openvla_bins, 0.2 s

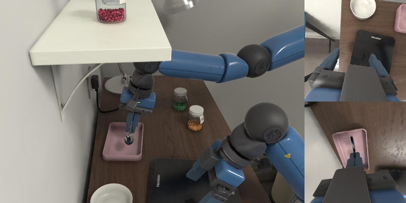R -65 77 827, -23 83 51, 97 20 11, 6. L 98 202 606, -50 73 46, 4 -52 86, 94. Camera 557, 0 -85 -52

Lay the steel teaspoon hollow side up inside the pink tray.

128 128 128 128 129 128 1 128 128 128 128 128 128 255
